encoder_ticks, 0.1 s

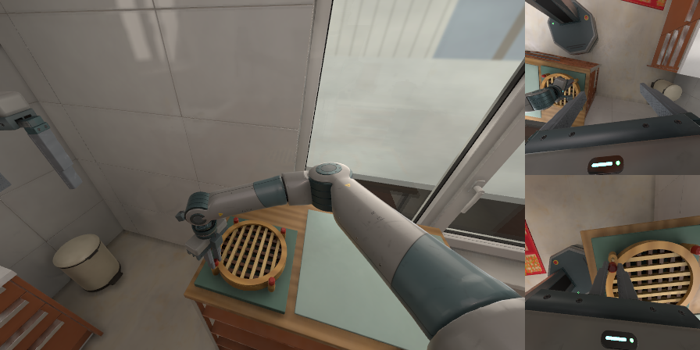R joints 81 -1 -102 89 -99 79 37, 513 135 106, 0 0 -100, 82 -57 0, 21. L joints 128 67 -99 109 113 -110 45, 474 426 499, 0 0 -100, 0 100 0, 128. Torso joints 799. Base. Camera 143 -3 739, 80 -6 -59, -7 -100 0
2968,2032,890,3063,917,2942,2472,21,3509,2811,925,3286,3337,795,2558,128,799,0,0,2048

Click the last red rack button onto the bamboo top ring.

2962,2025,890,3046,914,2935,2463,0,3509,2811,925,3286,3337,795,2558,128,799,0,0,2048
